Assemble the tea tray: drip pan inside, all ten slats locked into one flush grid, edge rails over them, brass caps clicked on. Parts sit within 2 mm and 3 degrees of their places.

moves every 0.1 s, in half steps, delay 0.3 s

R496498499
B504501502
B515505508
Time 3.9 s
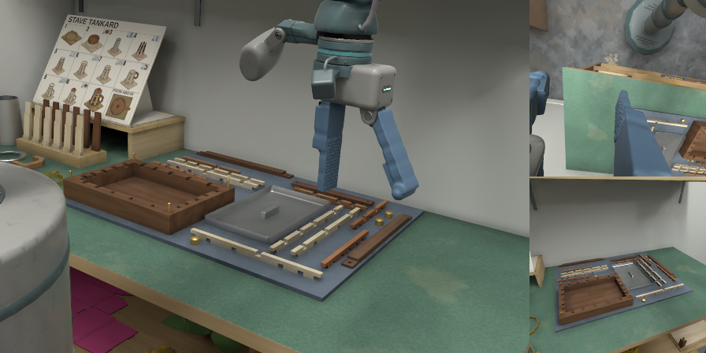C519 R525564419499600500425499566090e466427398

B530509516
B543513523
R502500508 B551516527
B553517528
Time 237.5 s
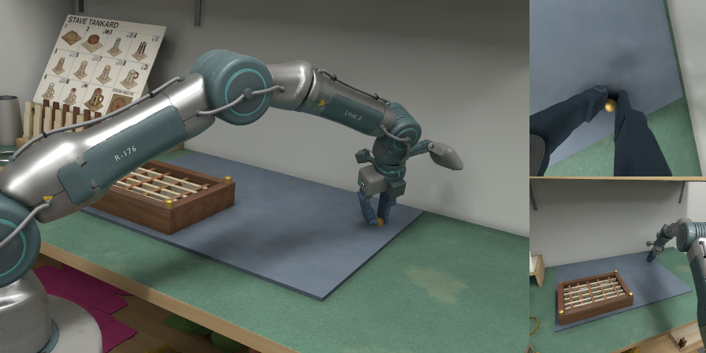C519 R573626548507591541591477535016e489542476

R465422510500496500500
R436418523500494500500
R409430532500490500500
R391450540500488500500
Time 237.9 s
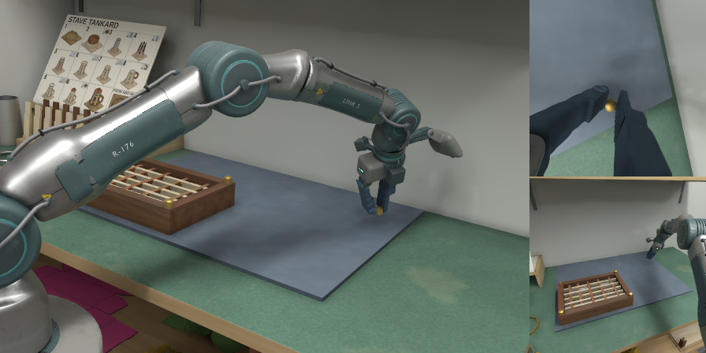C519 R571617549507591541590477536016e487539475

R383466542500488500500
R381482543500488500500
R379488543500488500500
R379494543501488502500
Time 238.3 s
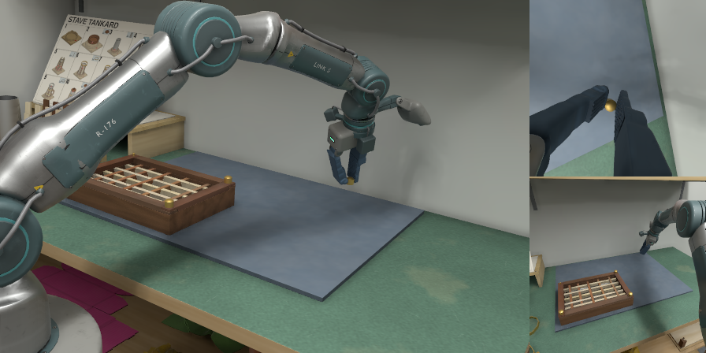C519 R552604556505591542588476542016e475524475

R380496545501488502500
R382498544500488500500
R379498543500488500500
R379496543500488500500
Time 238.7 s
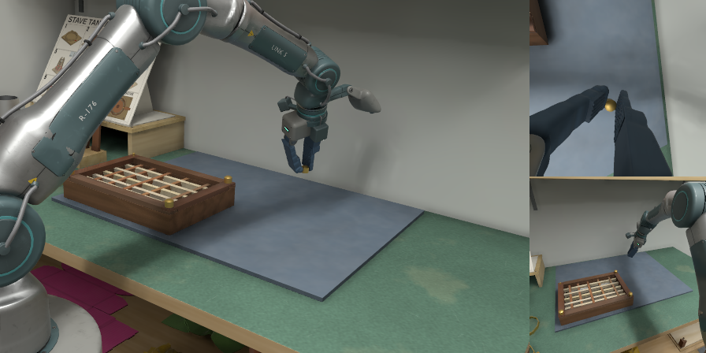C519 R528603566501591542584476549016e462514477

R381496543501488502500
R381496543501486502500
R382496544500486500500
R381498543500488500500
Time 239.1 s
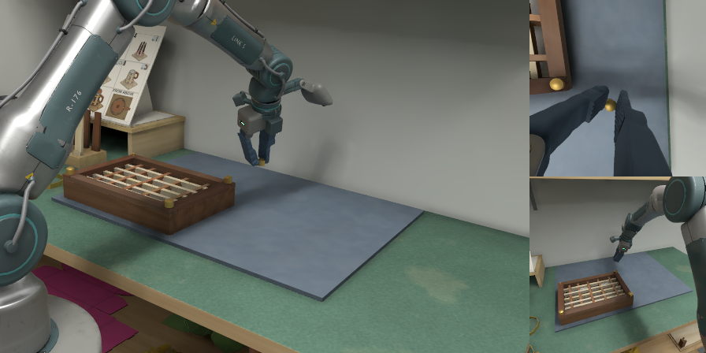C519 R503603575499591542579475556016e450508478

R381498543501488502500
R381496543501488502500
R381496543500488500500
R381498543502488499500
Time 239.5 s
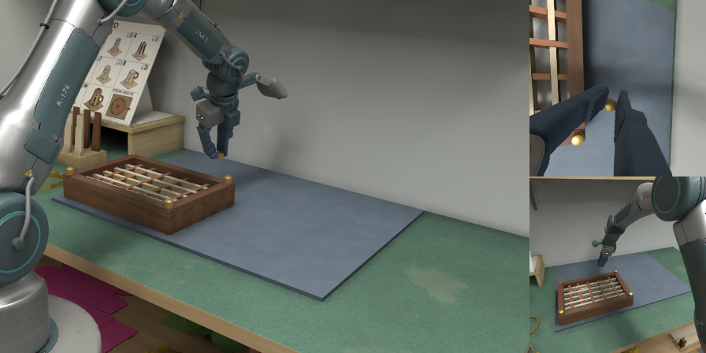C519 R478603585495591541574475563016e440505481

R381498543502488501500
R383498542501488502500
R385498541501488502500
R395502539502488501500
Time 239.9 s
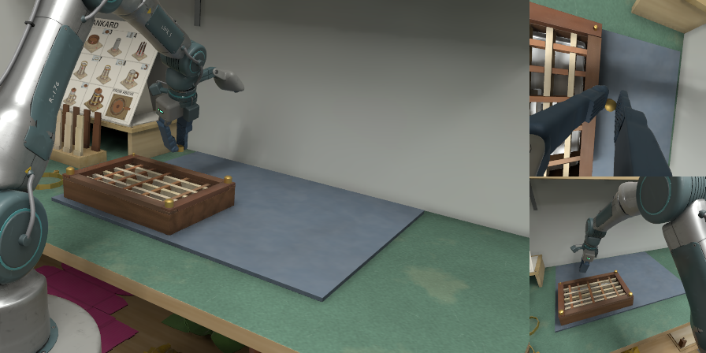C519 R453603594492591541568475569016e430505485

R411508532502490501500
R445518518
R477524507
R496518499
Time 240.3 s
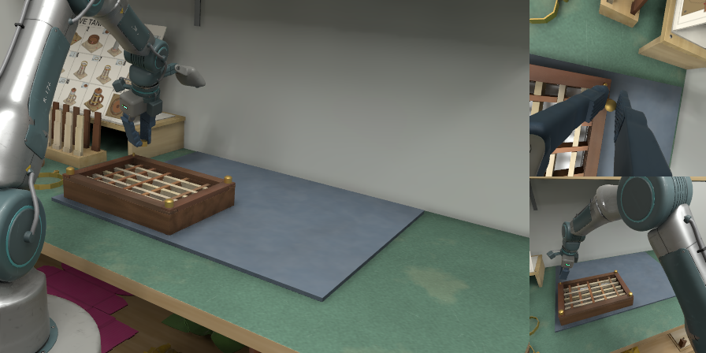C519 R430604603488591540562475574016e422507490

R501506498500498500500
hold
hold
hold
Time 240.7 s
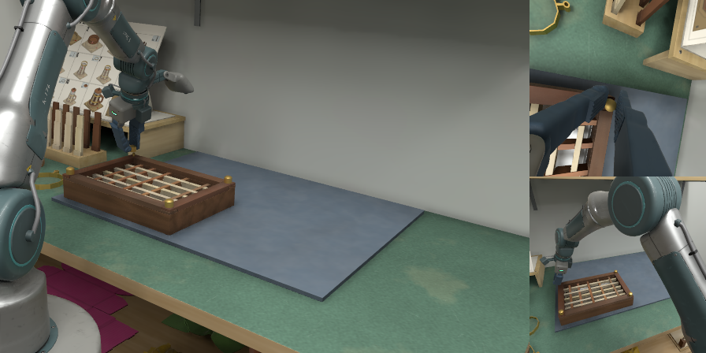C519 R424608605487591540561475575016e419509493

hold
R503496495
hold
R503494497
R501496498
hold
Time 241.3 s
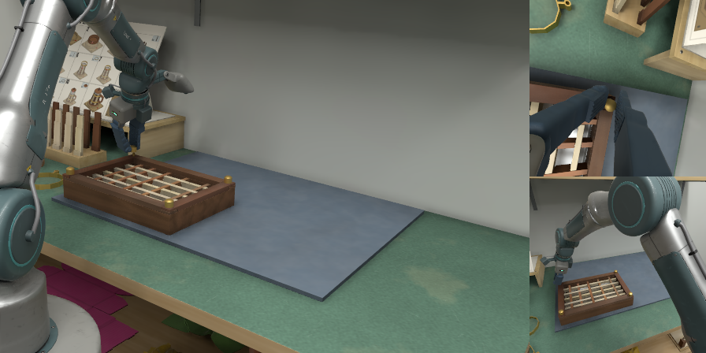C519 R425608605487591540561475576016e419509493

hold
R499500498
R502502499
R502504499
R501504498
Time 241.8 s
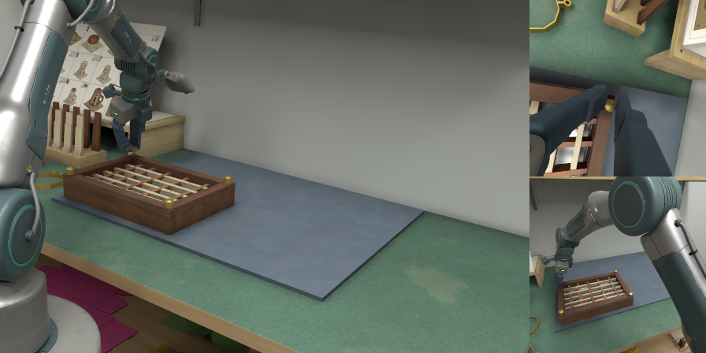C519 R425608605487591540561475576016e420509493

hold
R499500498500502500500
hold
hold
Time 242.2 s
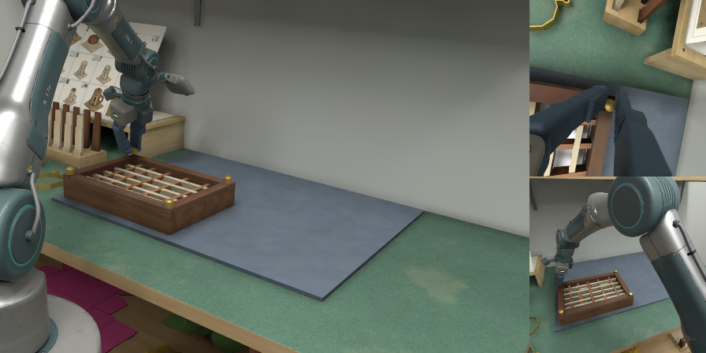C519 R425610605487591540561475575016e420510494

hold
R501500496
R501504496
R501506498
R501506498
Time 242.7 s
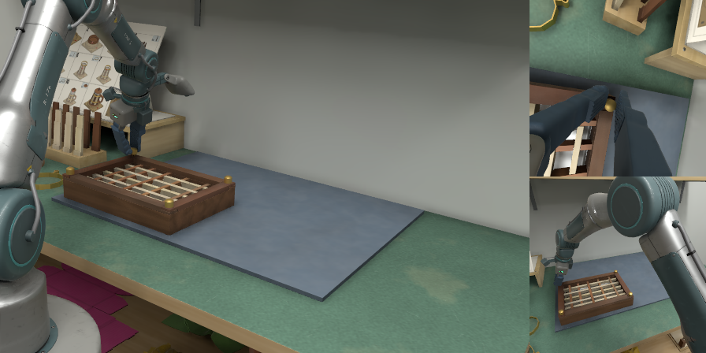C519 R425610605488591540561475575016e420510494

R501508498
hold
R499510498
hold
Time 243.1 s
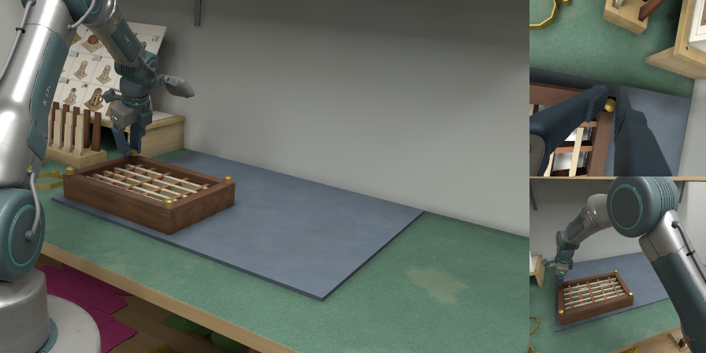C519 R425611605488591540561475575016e420510494

hold
R501500498
R501494496
R501492496
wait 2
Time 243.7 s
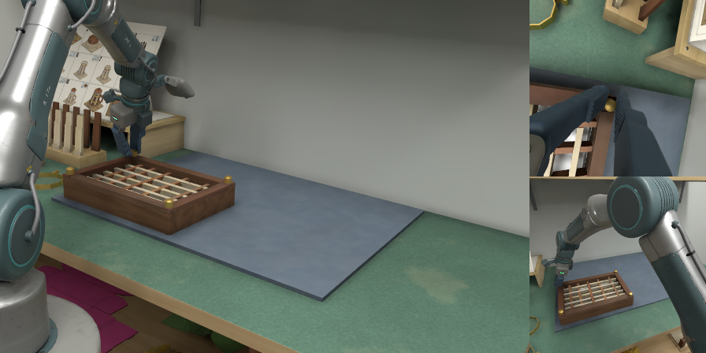C519 R425611605488591540561475575016e420510495

R501492496500500500510
R501492498500500500505
hold
hold
R499498496
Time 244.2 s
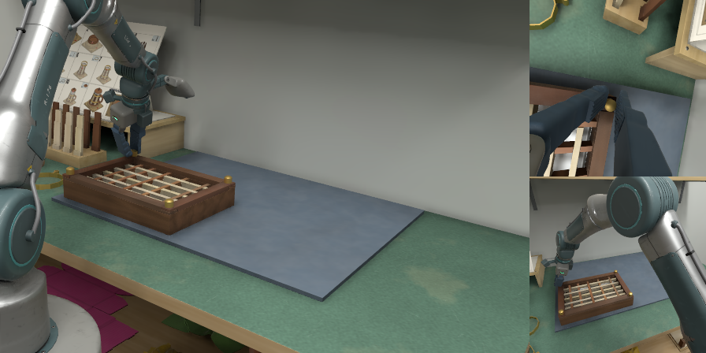C519 R425611605487591540561475575016e420510494

hold
R499498498
R502498499
hold
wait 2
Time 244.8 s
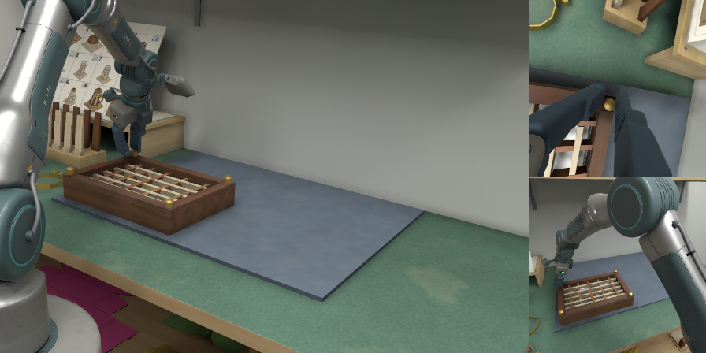C519 R425610605488591540561475575021e420510494

R501484498
R500468494
R499454475498500499500
R497448453495500497539
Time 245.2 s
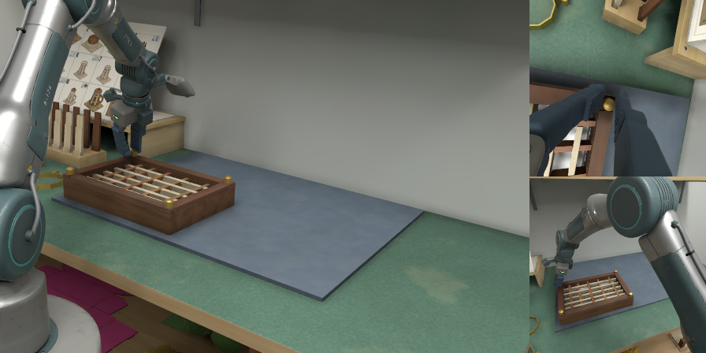C519 R425611605488591540561475575021e420510494

R492454423489500497500
R490462401484500496500
R490458393484500496500
R490446395484500496500
